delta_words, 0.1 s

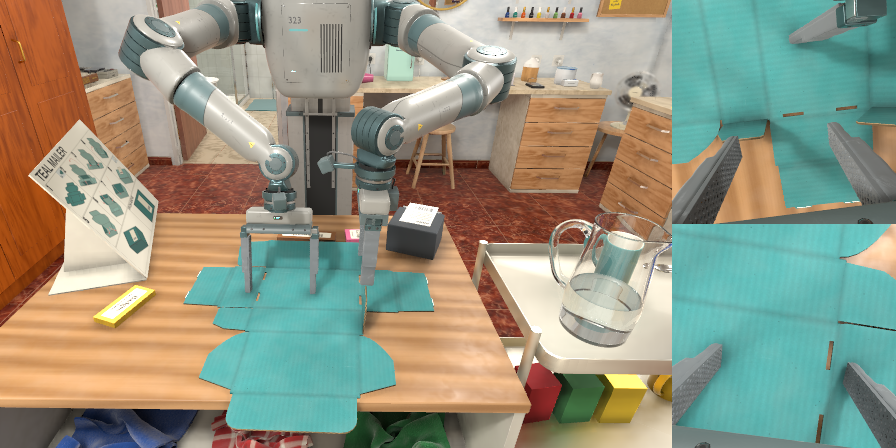R -112 529 713, -1 96 -28, -100 0 3, 124. L 61 444 673, -4 100 1, 1 -1 100, 88. Base. Camera 547, 0 47 88, 100 -1 0

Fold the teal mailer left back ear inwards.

R left 2 down 15 away 1 ccw 1 open 1 L left 1 down 36 near 40 tipaway 0 B500500500
